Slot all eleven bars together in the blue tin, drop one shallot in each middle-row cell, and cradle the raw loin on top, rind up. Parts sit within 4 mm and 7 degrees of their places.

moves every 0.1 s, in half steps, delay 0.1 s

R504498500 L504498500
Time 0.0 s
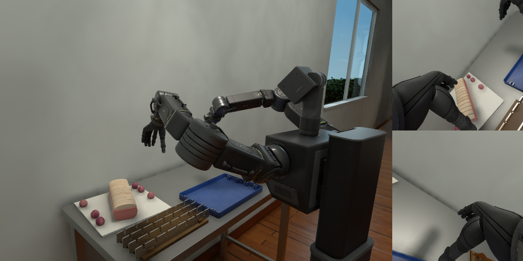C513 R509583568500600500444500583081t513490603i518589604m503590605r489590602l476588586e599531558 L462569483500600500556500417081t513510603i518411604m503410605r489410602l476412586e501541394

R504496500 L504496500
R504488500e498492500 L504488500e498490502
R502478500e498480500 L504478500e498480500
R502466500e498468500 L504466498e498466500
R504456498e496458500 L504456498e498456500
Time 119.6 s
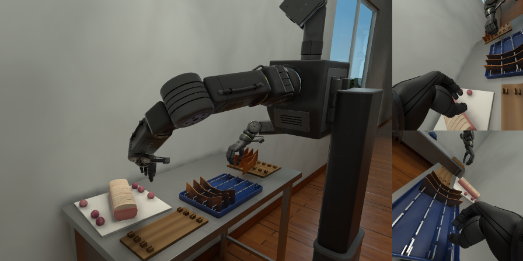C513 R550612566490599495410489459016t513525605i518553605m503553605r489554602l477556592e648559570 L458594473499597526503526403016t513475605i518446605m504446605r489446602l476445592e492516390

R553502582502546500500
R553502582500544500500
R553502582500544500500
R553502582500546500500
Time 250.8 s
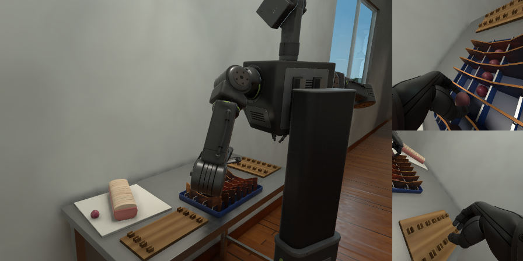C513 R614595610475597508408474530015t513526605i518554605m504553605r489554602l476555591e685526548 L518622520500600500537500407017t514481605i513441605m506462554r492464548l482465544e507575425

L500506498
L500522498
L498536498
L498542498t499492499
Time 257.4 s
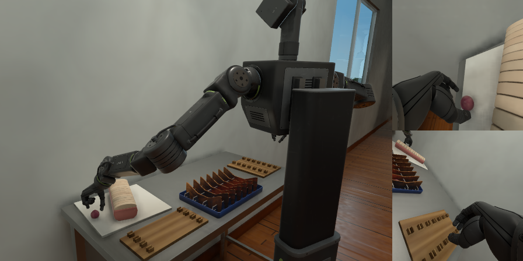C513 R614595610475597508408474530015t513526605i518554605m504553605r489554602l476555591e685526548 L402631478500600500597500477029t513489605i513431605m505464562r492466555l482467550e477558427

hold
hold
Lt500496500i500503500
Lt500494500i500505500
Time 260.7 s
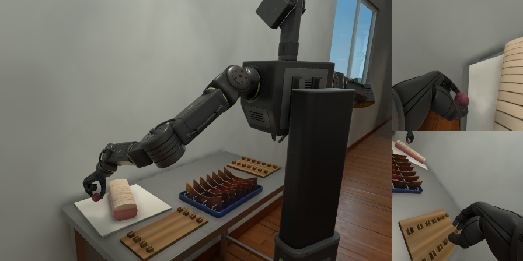C513 R614595610475597508408474530015t513526605i518554605m504553605r489554602l476555591e685526548 L407615480500600500597500475016t513480604i513440605m506462554r491466549l482466544e477549418

L622478536500520500500t502492498r500499499e541500460
L632488539500524500500e541502464
L636496540500532500500
L636500540500536498500
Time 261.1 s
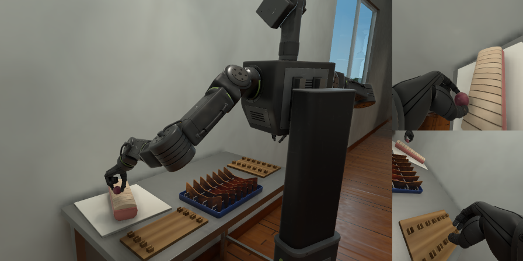C513 R614595610475597508408474530015t513526605i518554605m504553605r489554602l476555591e685526548 L428612486499600500593501462016t514480604i513440605m506462554r492465548l482466544e484550412

L636502540502542498500
L634502541502546498500e520494480
L636504540500548498500e513492485
L636504540500550498500t500493499r500499500e507494491
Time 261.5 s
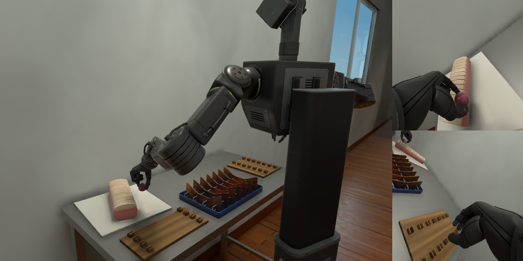C513 R614595610475597508408474530015t513526605i518554605m504553605r489554602l476555591e685526548 L451612494499600500580501440016t514480604i513440605m506462554r492465548l482466544e488550408

L636504540500550498500e506500497
L636504540502548498500e504508504
L636504540502546498500
L636504540502542498500
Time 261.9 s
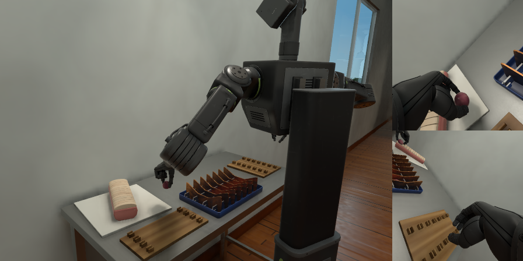C513 R614595610475597508408474530015t513526605i518554605m504553605r489554602l476555591e685526548 L474613501499600500560500420016t514480604i513440605m506462554r492464548l482466544e490551408

L634504541500538498500
L634508541500532498500
L630518541500528498500
L622526538502522498500
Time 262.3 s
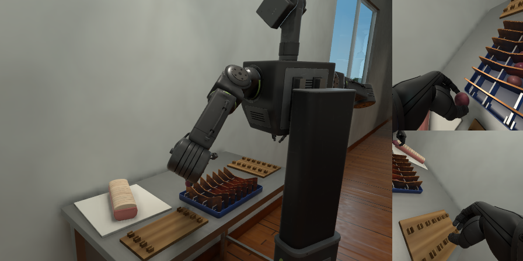C513 R614595610475597508408474530015t513526605i518554605m504553605r489554602l476555591e685526548 L496614508499600500544500410016t514480604i513440605m506462554r492464548l482466544e495560413

L595536528502516498500
L564540519500510498500
L533532509500506498500
hold
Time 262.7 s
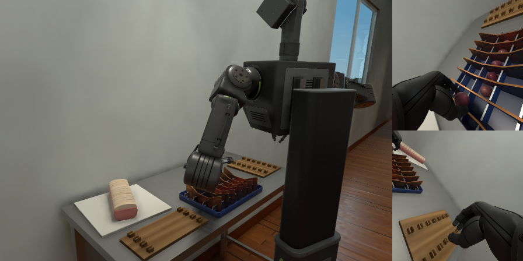C513 R614595610475597508408474530015t513526605i518554605m504553605r489554602l476555591e685526548 L510620512500600500537500407016t514480604i513440605m506462554r492464548l482466544e503567417

hold
hold
hold
hold
Lt499493499
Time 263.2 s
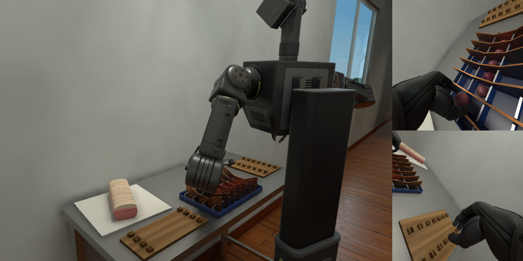C513 R614595610475597508408474530015t513526605i518554605m504553605r489554602l476555591e685526548 L510621512500600500537500407016t514480604i513440605m506462554r492464548l482466544e503567417

L498500498
hold
hold
hold
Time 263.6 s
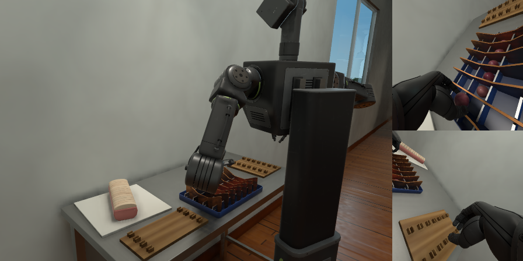C513 R614595610475597508408474530015t513526605i518554605m504553605r489554602l476555591e685526548 L510621512500600500537500407016t512480605i513440605m506462554r492464548l482466544e503567417

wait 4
L498516496
L498532496
L498544496
L498542498t501492498e505506506
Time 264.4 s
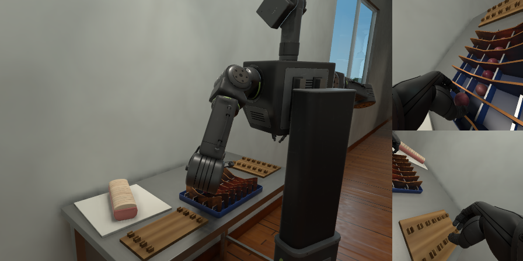C513 R614595610475597508408474530015t513526605i518554605m504553605r489554602l476555591e685526548 L510626512501600500537500407016t512480605i513440605m506462554r492464548l482466544e504568417

L498530498e500502504
Lt501494499i500505499e498500502
Lt500498500i500502500
Lt500501500i500499500
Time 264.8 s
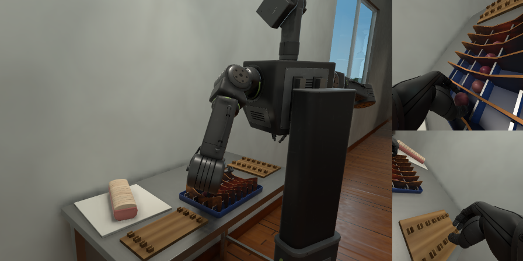C513 R614595610475597508408474530015t513526605i518554605m504553605r489554602l476555591e685526548 L509629512501600500537500407017t513480605i512440605m506462554r492464548l482466544e504568418

Lt500501500
Lt500502500i500498500
Lt500503500i500498500
Lt500503500i500497500
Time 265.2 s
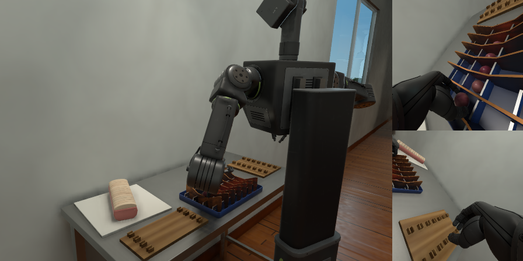C513 R614595610475597508408474530015t513526605i518554605m504553605r489554602l476555591e685526548 L509629512501600500537500407020t513482605i513438605m506462554r492464548l482466544e504568418

Lt500504500i500499500m500501504r500502502l500500501
Lt500502500i500499500m500500505r500502503
Lm500500505r500501502l500501505
Lm500500505r500500502
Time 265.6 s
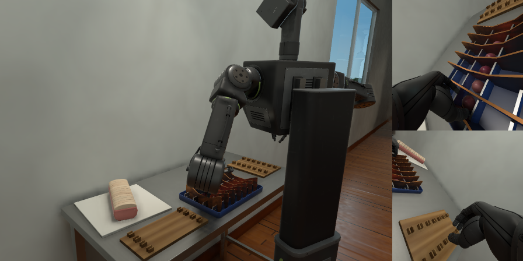C513 R614595610475597508408474530015t513526605i518554605m504553605r489554602l476555591e685526548 L509629512501600500537500407023t512485605i513436605m506463558r492466551l482466546e504568418

Lr500500502
hold
Lr500500502l500500501
Lm500500501
Lr500500502
L500496498t500502500i500497500
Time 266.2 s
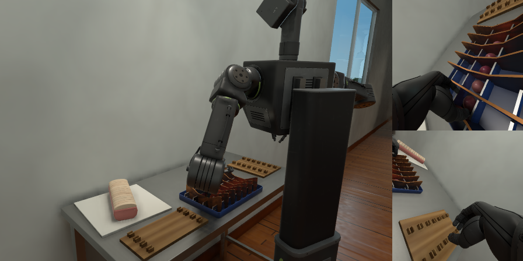C513 R614595610475597508408474530015t513526605i518554605m504553605r489554602l476555591e685526548 L509629512501600500537500407023t512485605i513436605m506463562r492466554l482467550e504568418

L500482498t500508500i500492500r500500502
L498464498t500511500i500489500
L492440501i500491500
L482424504
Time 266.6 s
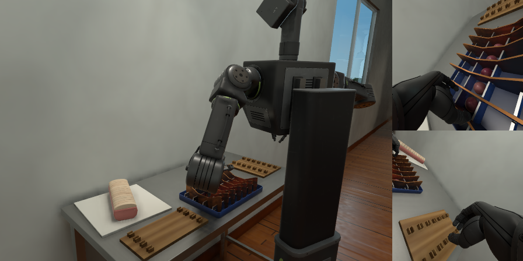C513 R614595610475597508408474530015t513526605i518554605m504553605r489554602l476555591e685526548 L509624512500600500537500407037t512495605i513426605m506463562r492466555l482467550e503567417

L467420509
L453428512
L451444514
L459460512500500502500
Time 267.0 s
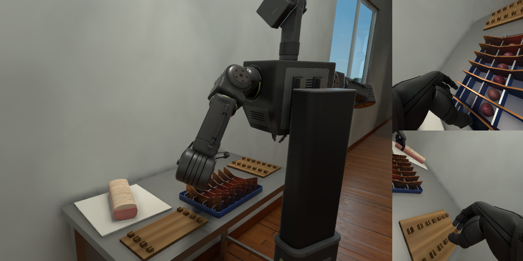C513 R614595610475597508408474530015t513526605i518554605m504553605r489554602l476555591e685526548 L503612514501600500537500407040t512497605i513425605m506463562r492466556l482467550e495565418

L474476506
hold
hold
hold
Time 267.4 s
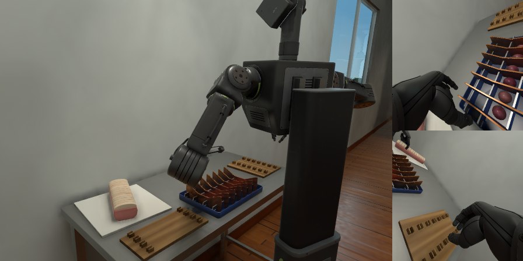C513 R614595610475597508408474530015t513526605i518554605m504553605r489554602l476555591e685526548 L499609515500600500537500407040t512497605i513425605m506463562r492466556l482467550e492564419

hold
hold
B499497500
B497487500
B494472500
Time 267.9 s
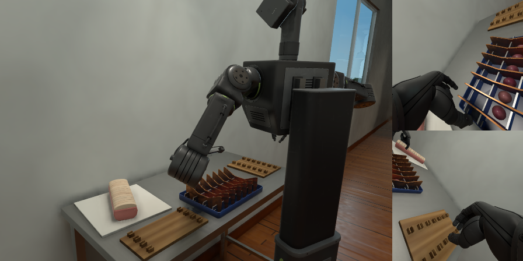C513 R615595611476597508408474530015t513526605i518554605m504553605r489554602l476555591e687526549 L500609515500600500537500407040t512497605i513425605m506463562r492466556l482467550e494564420

B492459500
B490451499
B489448499
B490449499
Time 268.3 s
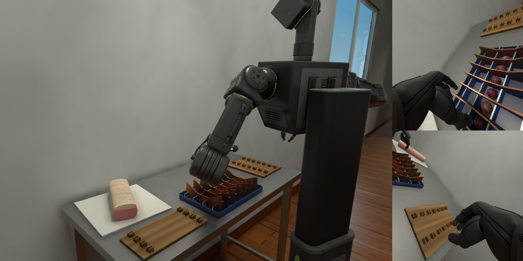C513 R635595616475597508408474530015t513526605i518554605m504553605r489554602l476555591e706526553 L521609521499600500536500407040t512497605i513425605m506463562r492466556l482467550e513564425

B491456500
B493468500
B496483500
hold
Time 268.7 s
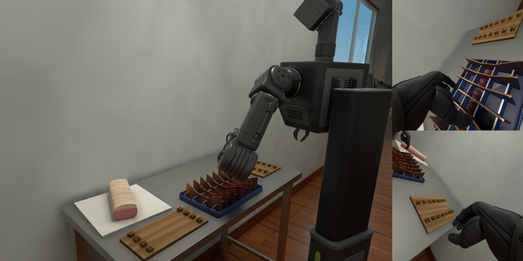C513 R650595620475596508408474530015t513526605i518554605m504553605r489554602l476555591e720525557 L535608525499600500536500407040t512497605i513425605m506463562r492466556l482467550e526563428

hold
hold
hold
hold
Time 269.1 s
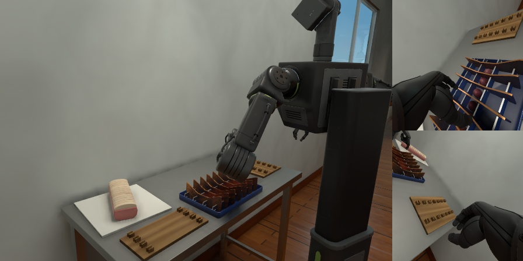C513 R648595619476597508408474530015t513526605i518554605m504553605r489554602l476555591e719526557 L533609524500600500536500407040t512497605i513425605m506463562r492466556l482467550e526564428

hold
hold
hold
hold
